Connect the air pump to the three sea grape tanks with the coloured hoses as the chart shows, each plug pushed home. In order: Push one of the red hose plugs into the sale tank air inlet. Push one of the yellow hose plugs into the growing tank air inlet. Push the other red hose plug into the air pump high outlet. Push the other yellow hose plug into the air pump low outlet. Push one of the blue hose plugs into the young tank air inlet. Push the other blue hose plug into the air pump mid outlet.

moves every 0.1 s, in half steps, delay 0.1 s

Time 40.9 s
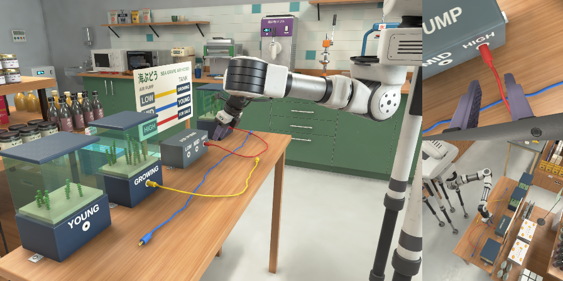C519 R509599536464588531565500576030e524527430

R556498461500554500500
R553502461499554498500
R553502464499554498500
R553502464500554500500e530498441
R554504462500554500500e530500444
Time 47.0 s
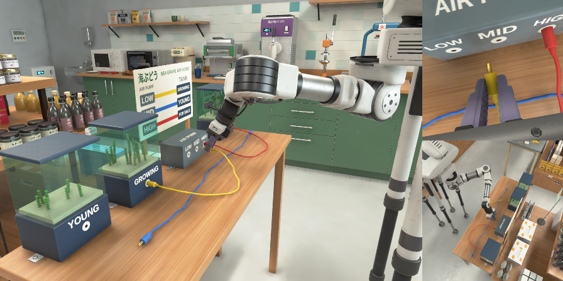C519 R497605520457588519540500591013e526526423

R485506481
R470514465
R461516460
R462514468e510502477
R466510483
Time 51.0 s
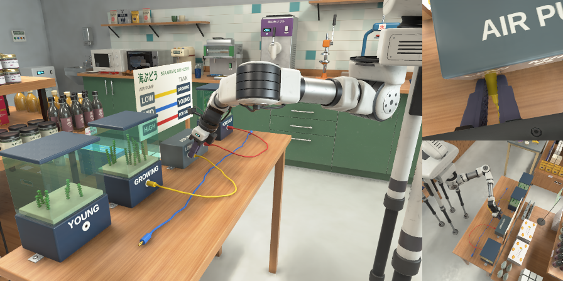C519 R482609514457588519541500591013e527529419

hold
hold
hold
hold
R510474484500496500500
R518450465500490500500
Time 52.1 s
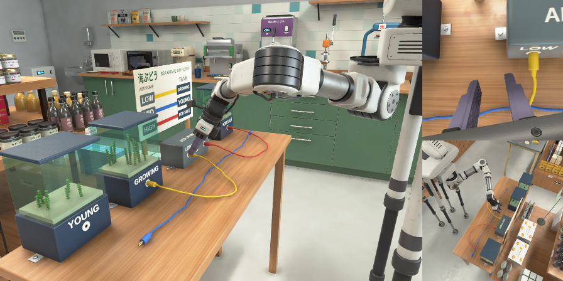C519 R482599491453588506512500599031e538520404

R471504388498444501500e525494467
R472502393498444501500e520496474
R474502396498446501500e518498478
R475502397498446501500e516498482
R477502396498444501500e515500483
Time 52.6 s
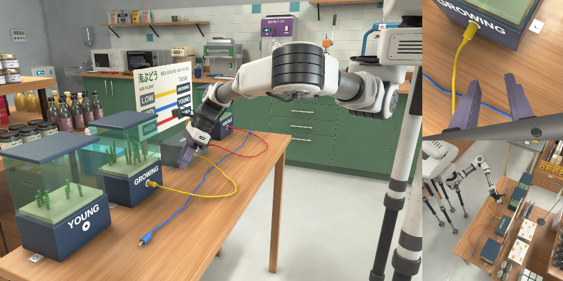C519 R476599462454587482463500593031e544520397

R477502396498444501500e513502485
R478502395498444501500e510504487
R476504392498444501500e509506488
R475504387498446501500e509506488
R474510386498448501500e506514488
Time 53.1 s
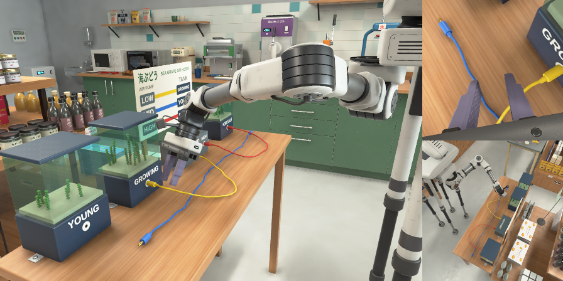C519 R470600434468586461422500563031e547521393

R475516390498452501500e503518490
R480530409498462501500
R485536436500474500500
R491524466500486500500
hold
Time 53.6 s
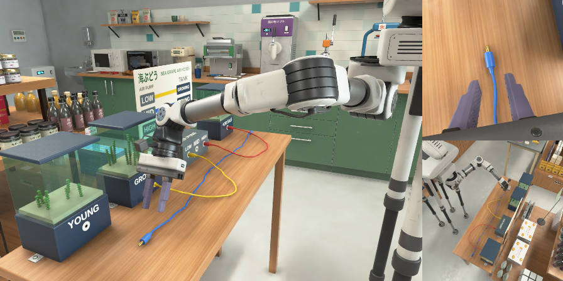C519 R465606411484586452405500533031e546527392

R500500500
hold
hold
hold
R497516490500502500500
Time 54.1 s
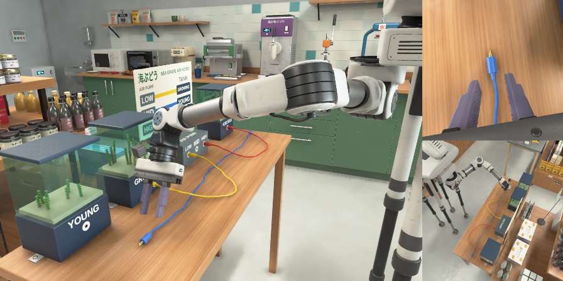C519 R465607410484586452405500532031e546527392

R494532479500504500500
R493540475500506500500
R493536478500506500500e503512495
R494530479500506500500e500510497
R493524485
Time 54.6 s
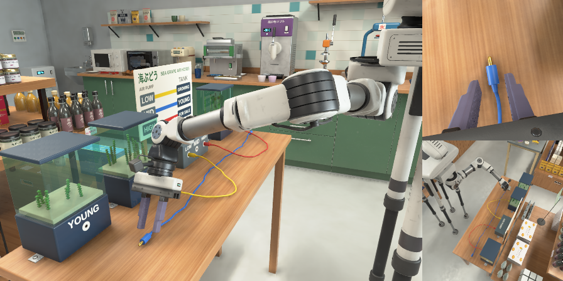C519 R463615405482586452407500536031e547532390

R497520490500504500500
R497516492
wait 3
R500502500500500500469
hold
hold
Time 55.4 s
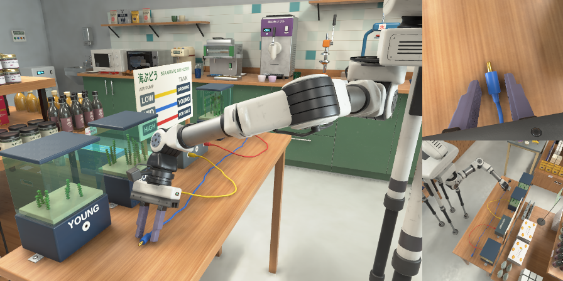C519 R463618403481586453407500538031e547534390

hold
hold
hold
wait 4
R496482498500504500500
R492462496500512500500
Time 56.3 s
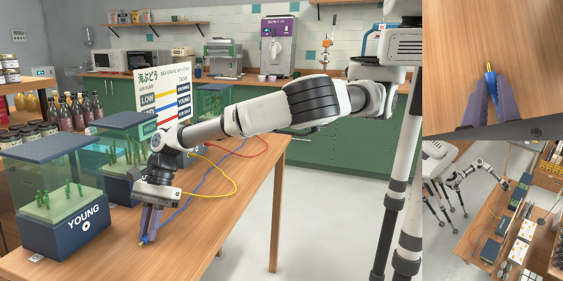C519 R463618403481586453407500538013e547533390

R486448488498530501500
R480452480498546501500e539464475
R473462475500556500500e545472470
R472474474502556499500e541488471
R472482471501556502500e541496471
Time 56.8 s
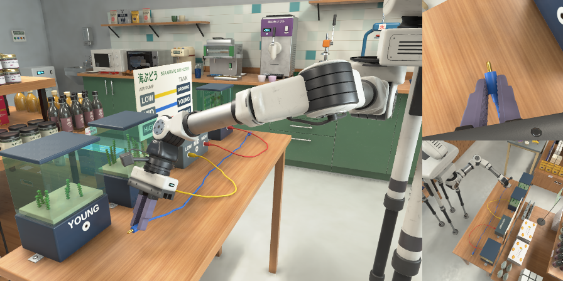C519 R458607399466586462426501568013e556527384

R471488472501556502500
R472492474500556500500
R472494474498556501500
R473496473498556501500e521526481
R475496471500556500500e516530485
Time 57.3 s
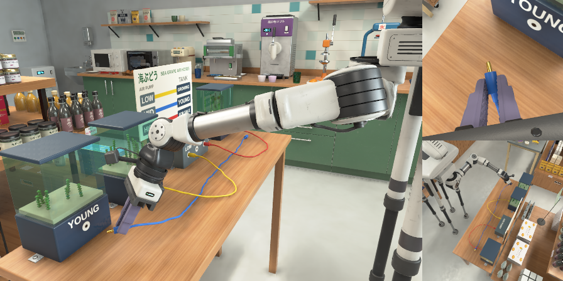C519 R451605391452586484468500595013e564531378

R473498473500556500500e505536491
R472498474500556500500
R469498473498556501500
R465498472498556501500
R457498475498548501500
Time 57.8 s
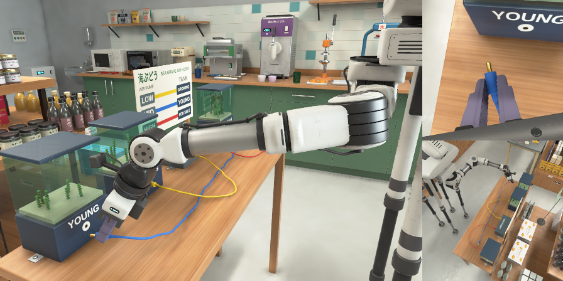C519 R443604384450586509518500598013e561543378

R454498483500538500500
R471500492498524501500
R490500497
hold
hold
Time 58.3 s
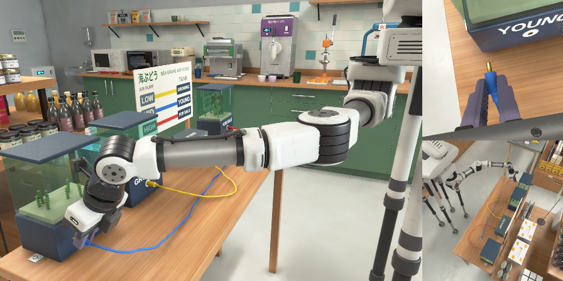C519 R436604381453586521541500591013e553548384

hold
hold
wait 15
R504508522
R511514543e516496488
R515518554e514492486
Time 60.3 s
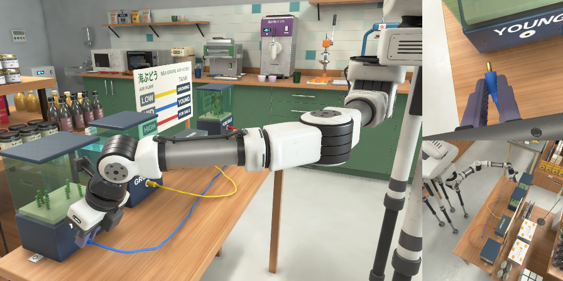C519 R437605385453586520540501591013e554548383

R515516554
R508516552
R501514543
R491510530502500499500
R486506521
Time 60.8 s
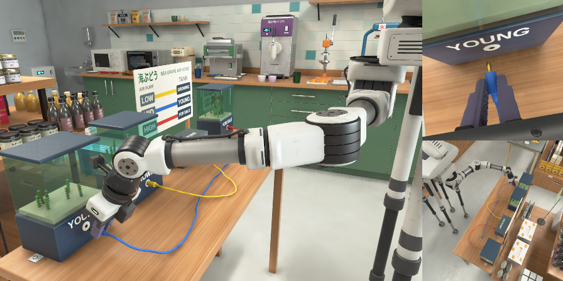C519 R438609397453586520540500591013e555548382

R489502511
hold
hold
hold
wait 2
R497500502
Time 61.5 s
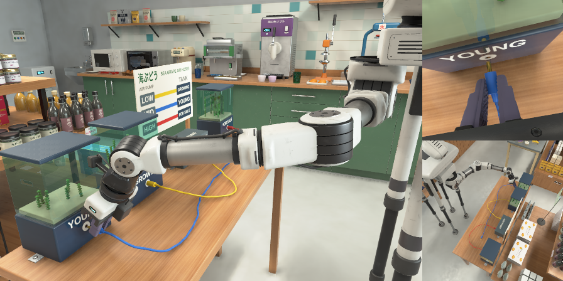C519 R437609399454586521540500591013e554548383

R492500503
R491500505
R489500506
R489500506
R489500506
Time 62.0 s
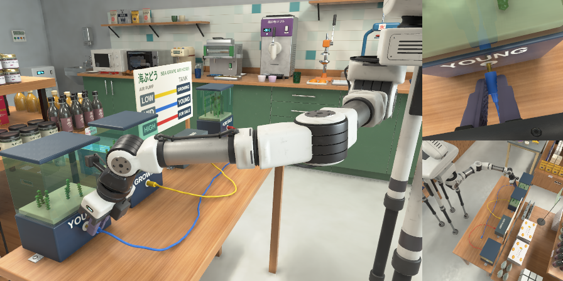C519 R435609400454586521541500591013e551549385

R487500506
R485500507500500503500
R486500508501500504500e494496505
R483500511
R481500512501500504500
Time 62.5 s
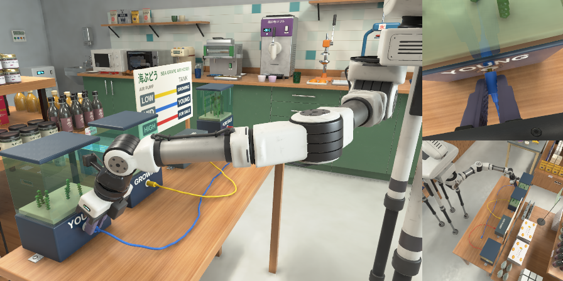C519 R433609400454586521541500591013e550548386

R480500516502500506500
R483500514
hold
hold
R492500506500500503500
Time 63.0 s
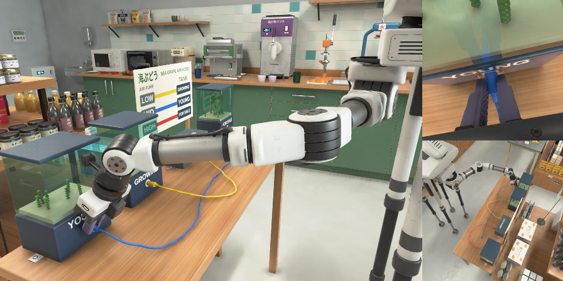C519 R432609401453586521540500591013e549548387

R499500498500500500500
R502500496500500500500
R505502496
hold
R505500496499500498500
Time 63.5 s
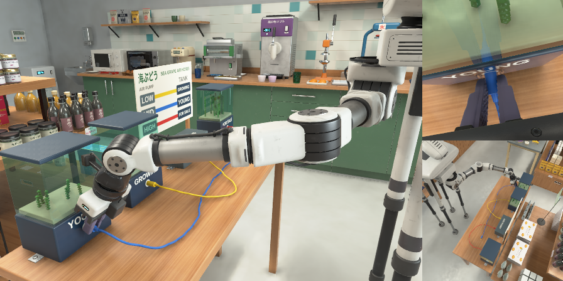C519 R432609401453586521540500592013e550548386

hold
hold
R503500498500500500518
R502500499
hold
hold
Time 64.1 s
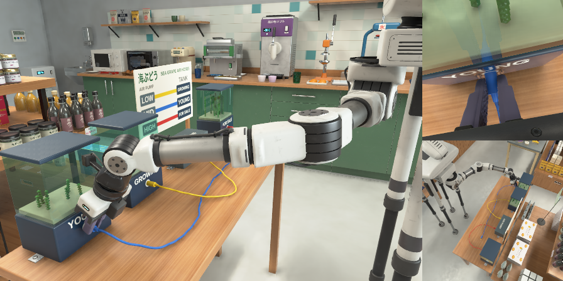C519 R432609401453586521540500592027e550549386

hold
hold
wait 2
R518474501500502500500
R540448509500506500500
R560442537500512500500e547458463
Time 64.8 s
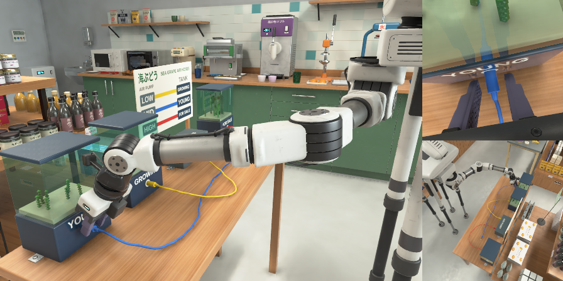C519 R435606401453586521541500591031e553545383

R571458574499518498500e544460468
R569480601500524497500e534470478
R565494612500526497500e523482487
R564502617500528497500e511492494
R564502617500530500500e503496498
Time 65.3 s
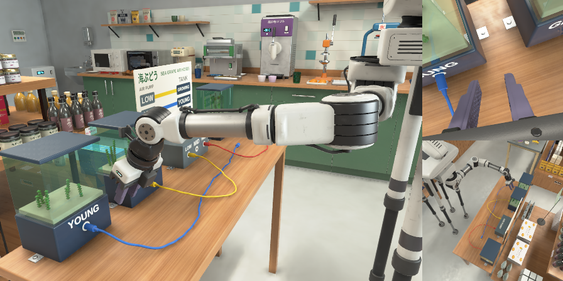C519 R451598423458586528557500582031e561538378

R564502617502532499500e498496501
R563502616500534497500e492494506
R564504617499536498500e481500512
R565502615499536498500e477500516
R565500615500536500500e474500518
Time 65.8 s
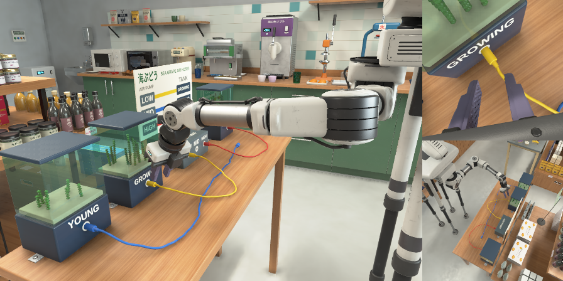C519 R468599454469587539579501562031e559537380

R565502615499536498500e469506522
R563500616499536498500e463504527
R565502615500536497500e458504533
R565502612502536499500e454502541
R565502612500536500500e452504545
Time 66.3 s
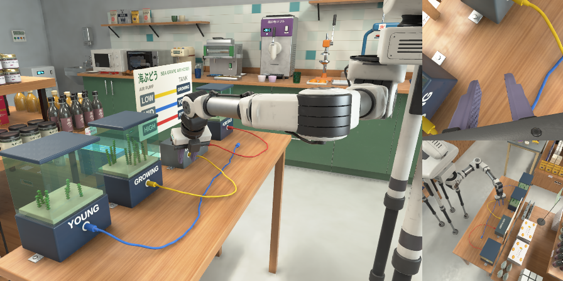C519 R484599484484587546594500533031e548538388

R563500613500536500500e448500554
R565500612499536498500e446500560
R565502612499536498500e443506570
R563502613500534500500e446508573
R563502613500532500500e447504582
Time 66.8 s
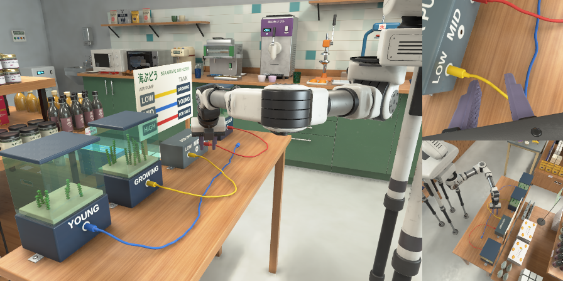C519 R500599514500588548600500501031e534538405

R564502610498532501500e451504587
R564500610500530500500e454508594
R564500610500528500500e459506601
R561508607500524500500e466504606
R557516602500522500500e472512601
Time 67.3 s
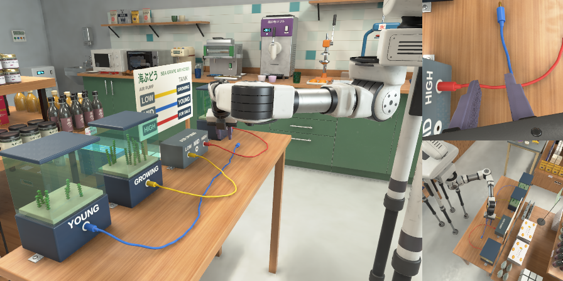C519 R517600543512588545597500474031e522539430

R544528582500518500500e481520583
R533536561500514500500e489522567
R516530530
R504508512501502502500
hold
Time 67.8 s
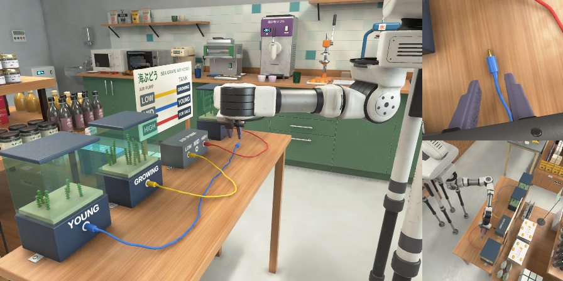C519 R525607559518588543593499463031e519543445

hold
R505518506500498500500
R510534515
R512540521500496500500
R509538518500496500500
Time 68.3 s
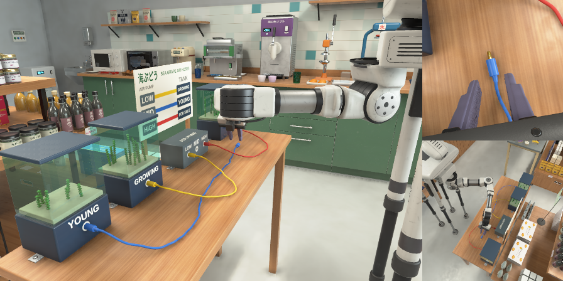C519 R526611562517588544593500463031e519546447

R508532514500496500500
R506526513e500508516
R504520512500498500500e500502516
R503514508500498500500
hold
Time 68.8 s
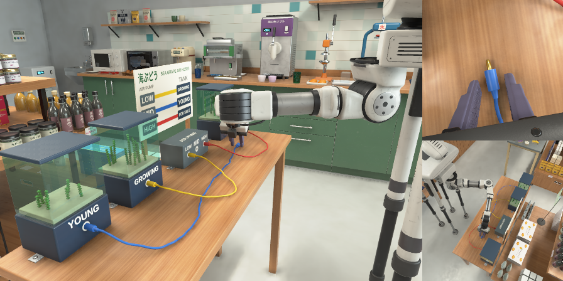C519 R528618565516589544594500466031e518549451

R500502500
hold
hold
R500502500500500500469
hold
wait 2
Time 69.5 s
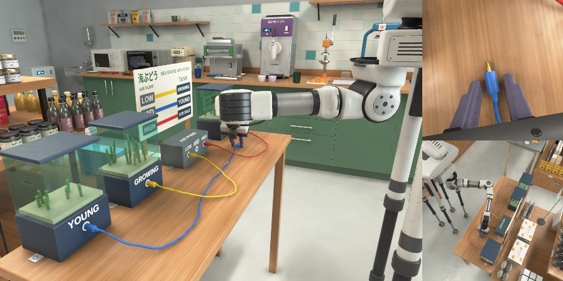C519 R528619565516588544594500466014e518549451

hold
hold
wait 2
R498482501500496500500
R497462500500490500500
R495444497500474500500
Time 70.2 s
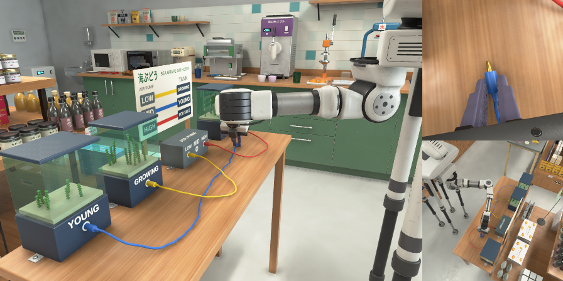C519 R528615565514588544595500469013e518547450

R492438493500458500500e503440488
R485442487500450500500e505434481
R481450479500448500500e508438481
R477460470500448500500e509448473
R474470467500446500500e510454477
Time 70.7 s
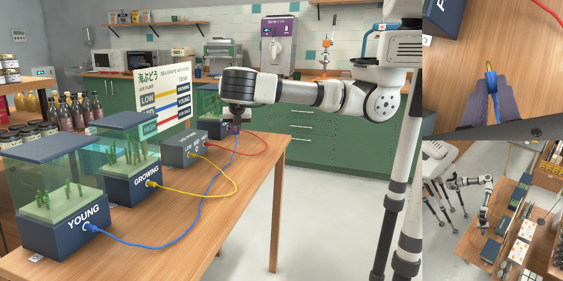C519 R524601561494588546599500512013e520532445

R470480462500446500500e510462477
R471488459499446498500e508470481
R470494455499446498500e508476484
R470498455500446500500e507480487
R469502453500446500500e506486488
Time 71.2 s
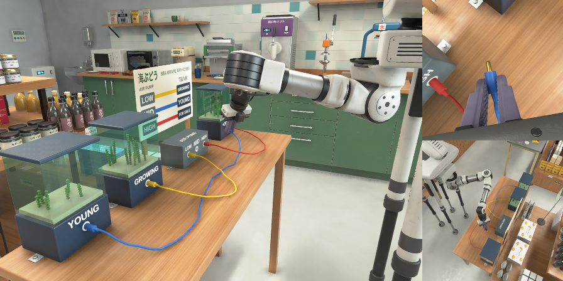C519 R516598550473588538582500557013e522524440

R467504452500446500500e504488489
R465506449500448500500e504492489
R464510447500448500500e504496492
R460518452499456498500e501504492
R462524464499466498500e498510494
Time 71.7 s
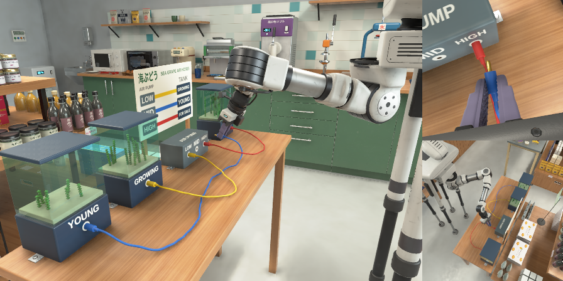C519 R507600537459588523548500588013e523523437

R474518480498482501500
R492508493498494501500
hold
hold
hold
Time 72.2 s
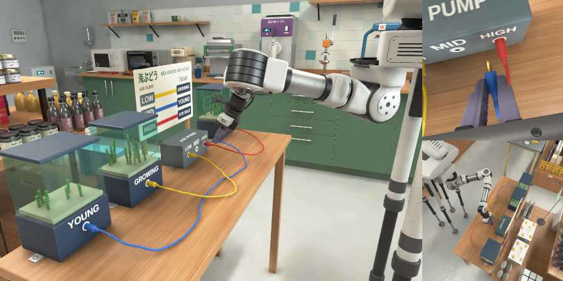C519 R504603534457588518541500591013e523524437

hold
hold
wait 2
R489508486
R477518474
R471522469
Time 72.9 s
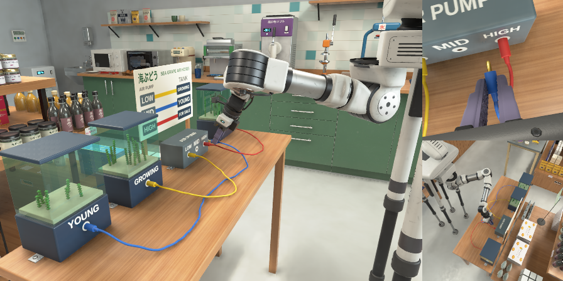C519 R502604532457589518541501591013e523525435

R471520472e505508473
R471518477e504506479
R472516484e502508486
R476510496e499508496
R480506500e498504501
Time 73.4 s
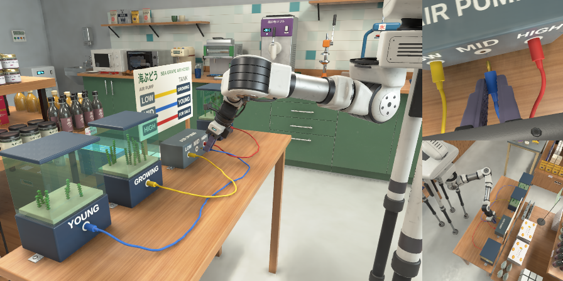C519 R495609527457589519541500591013e524527430

R488502501
hold
hold
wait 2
R497500502
R492500503
